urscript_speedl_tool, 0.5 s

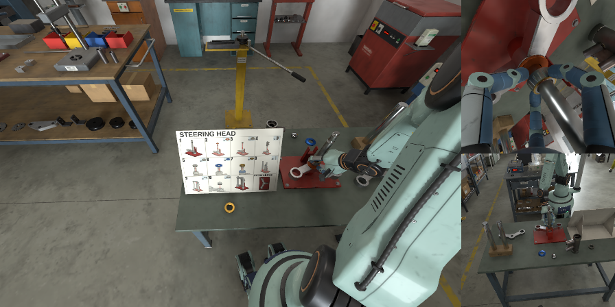R 384 617 400, -13 84 52, -20 -54 82, 36, tips 0 -23 144, 23 11 145, -27 10 145. Base. Camera 734, 0 81 59, 100 0 0

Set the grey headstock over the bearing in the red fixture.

speedl(in_tool([0.000, 0.046, -0.073, 0.00, 0.00, 0.00]), a=5)
rq_move(146)
set_thumb([0.000, -0.022, 0.003])
set_index([0.029, 0.016, 0.006])
set_middle([-0.027, 0.016, 0.006])
set_base([0.000, 0.000, 0.000])
